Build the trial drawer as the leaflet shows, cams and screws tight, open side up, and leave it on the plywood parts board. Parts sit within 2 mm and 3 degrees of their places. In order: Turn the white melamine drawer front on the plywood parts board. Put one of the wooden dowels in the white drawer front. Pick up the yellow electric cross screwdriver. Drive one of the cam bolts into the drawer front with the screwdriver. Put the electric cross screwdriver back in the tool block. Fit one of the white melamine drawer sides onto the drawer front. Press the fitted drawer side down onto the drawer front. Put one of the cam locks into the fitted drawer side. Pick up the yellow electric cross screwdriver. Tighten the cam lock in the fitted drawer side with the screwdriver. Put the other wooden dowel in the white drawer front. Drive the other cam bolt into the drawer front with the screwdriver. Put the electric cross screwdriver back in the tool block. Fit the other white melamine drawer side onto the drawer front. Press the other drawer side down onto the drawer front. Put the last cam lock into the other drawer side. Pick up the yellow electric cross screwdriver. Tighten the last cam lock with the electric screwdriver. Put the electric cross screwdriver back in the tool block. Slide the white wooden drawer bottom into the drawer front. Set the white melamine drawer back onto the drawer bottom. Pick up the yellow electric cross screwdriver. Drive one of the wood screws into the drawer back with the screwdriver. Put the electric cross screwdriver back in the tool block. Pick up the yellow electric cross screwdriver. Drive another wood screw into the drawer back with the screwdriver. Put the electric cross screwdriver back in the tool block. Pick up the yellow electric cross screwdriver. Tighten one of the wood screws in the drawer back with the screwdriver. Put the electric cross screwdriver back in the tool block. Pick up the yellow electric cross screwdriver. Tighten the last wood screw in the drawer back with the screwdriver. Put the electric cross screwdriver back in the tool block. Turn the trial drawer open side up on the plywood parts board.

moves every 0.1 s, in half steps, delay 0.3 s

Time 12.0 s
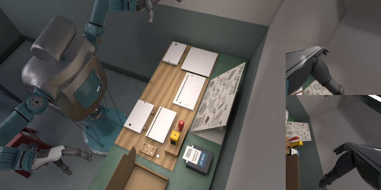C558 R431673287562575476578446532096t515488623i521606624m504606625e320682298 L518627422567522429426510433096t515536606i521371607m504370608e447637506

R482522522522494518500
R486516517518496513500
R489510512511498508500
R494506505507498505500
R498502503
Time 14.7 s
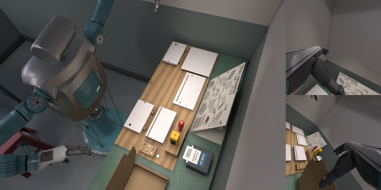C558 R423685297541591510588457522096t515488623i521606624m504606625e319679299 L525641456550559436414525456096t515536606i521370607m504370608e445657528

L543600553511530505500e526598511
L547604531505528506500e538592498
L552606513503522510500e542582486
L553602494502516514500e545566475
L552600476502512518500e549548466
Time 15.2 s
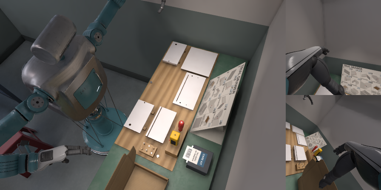C558 R423685297541591510588457522096t515488623i521606624m504606625e319679299 L533662475531569435405525481096t515536606i521370607m504370608e448681535

L545590454504514518500e552538458
L541582436510518514500e556532449
L533570423513520512500e554518445
L526558415516522509500e553504442
L520544414519522504500e548494443
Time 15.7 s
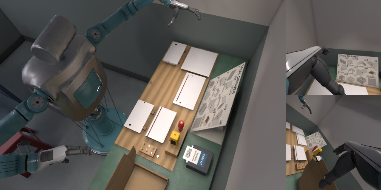C558 R423685297541591510588458522096t515488623i521606624m504606625e319680299 L546688472510573432401512498096t515536606i521370607m504370608e461698528

L516534416523522502500e545486441
L511522419524522500500e539476442
L507512424527520497500e537466441
L508504434526518494500e530466445
L505496445526516491500e522464452
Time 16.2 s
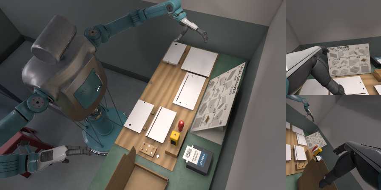C558 R423685297541591510588458522096t515488623i521606624m504606625e319680299 L552703450491583445402503520096t515536606i521370607m504370608e475699512

L504492454526514491500e516462457
L504486463526512491500e512458459
L504484471523510492500e508464464
L503482478520508492500e504466471
L504484483517506493500e505468472
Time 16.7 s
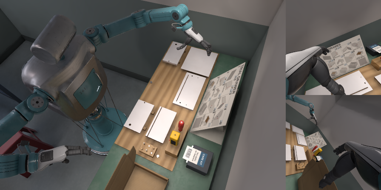C558 R423685297541591510588458522096t515488623i521606624m504606625e319679299 L553704434488594468407501536096t515536606i521370607m504370608e483689498

L504482488516504492500e503472478
Re500500500 L503486492512502494500e502482487
L501490496508502496500e501484491
L500494500504502498500e499492494
hold
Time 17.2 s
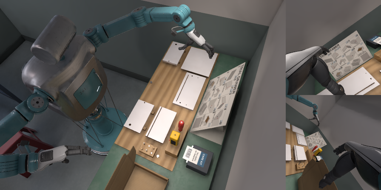C558 R423685297541591510588458522096t515488623i521606624m504606625e319680299 L555700430493599487410500543096t515536606i521370607m504370608e485680489

L501500498
hold
hold
R500546500 L500548500
R500594500 L500596500
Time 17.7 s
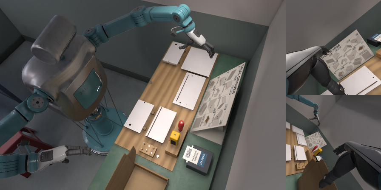C558 R423685297541591510588458522096t515488623i521606624m504606625e319680299 L555699429495599491410500544096t515536606i521370607m504370608e485678488

R500612500 L500618503
R500608500 L499614502e495548528
R498596499 L498614499e495542521
R497578500 L498616499e498542513
R499546502 L500616500e495546511
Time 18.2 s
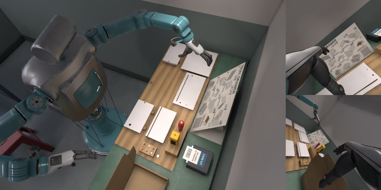C558 R423704297541590510588457522096t515488623i521606624m504606625e315679302 L555718429495599491410500544096t515536606i521370607m504370608e485686492

L502616501e498544503
R500500500 L500614500
L498612499
L500598500
L499578502
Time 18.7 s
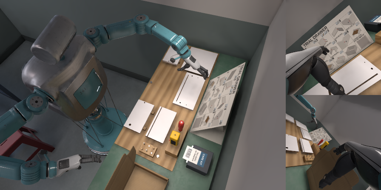C558 R423717297541590510588457522096t515488623i521606624m504606625e314680303 L555749429495599491410500544096t515536606i521370607m504370608e484698496

L500544500
L500516500
hold
hold
L505536496
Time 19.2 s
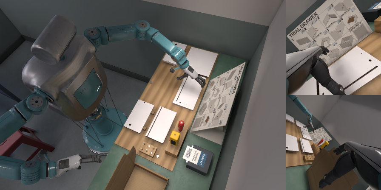C558 R423717297541591510588458522096t515488623i521606624m504606625e314680302 L555768429495599490410500544096t515536606i521370607m504370608e483707493

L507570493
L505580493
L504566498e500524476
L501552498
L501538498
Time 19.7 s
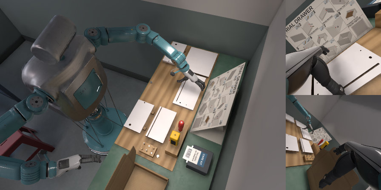C558 R423717297541591510588458522096t515488623i521606624m504606625e314680302 L556778428495599491410500544096t515536606i521370607m504370608e483711490

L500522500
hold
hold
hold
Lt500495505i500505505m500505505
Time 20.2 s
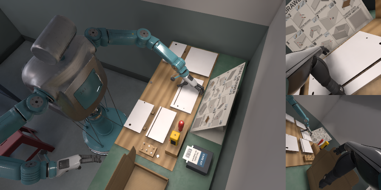C558 R423717297541591510588458522096t515488623i521606624m504606625e314680302 L556788428495599490410500544096t515536606i521370607m504370608e483716486

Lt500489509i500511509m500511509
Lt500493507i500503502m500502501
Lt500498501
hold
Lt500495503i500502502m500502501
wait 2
